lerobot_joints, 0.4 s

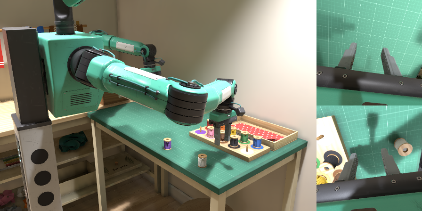R joints 65 76 -75 110 -99 84 -63, 498 -447 893, 0 -1 -100, -99 -12 0, 47. L joints 94 45 -98 112 -88 75 -16, 536 156 960, 2 -15 -99, -99 -12 0, 50. Torso joints 634. Base. Camera -277 -1254 1395, 49 81 -31, 85 -52 -2
{"right_j1.pos": 65.1, "right_j2.pos": 75.7, "right_j3.pos": -75.1, "right_j4.pos": 109.9, "right_j5.pos": -99.3, "right_j6.pos": 83.6, "right_j7.pos": -62.9, "right_grip.pos": 43, "left_j1.pos": 93.6, "left_j2.pos": 44.8, "left_j3.pos": -98.5, "left_j4.pos": 112.1, "left_j5.pos": -87.7, "left_j6.pos": 75.3, "left_j7.pos": -16.5, "left_grip.pos": 45, "t1.pos": 634.2, "forward.pos": 0.0, "left.pos": 0.0, "turn_left.pos": 0.0}

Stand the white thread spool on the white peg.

{"right_j1.pos": 60.5, "right_j2.pos": 83.2, "right_j3.pos": -76.2, "right_j4.pos": 120.7, "right_j5.pos": -101.1, "right_j6.pos": 78.8, "right_j7.pos": -58.7, "right_grip.pos": 43, "left_j1.pos": 93.6, "left_j2.pos": 44.8, "left_j3.pos": -98.5, "left_j4.pos": 112.1, "left_j5.pos": -87.7, "left_j6.pos": 75.3, "left_j7.pos": -16.5, "left_grip.pos": 45, "t1.pos": 634.2, "forward.pos": -0.1, "left.pos": -0.1, "turn_left.pos": 0.0}
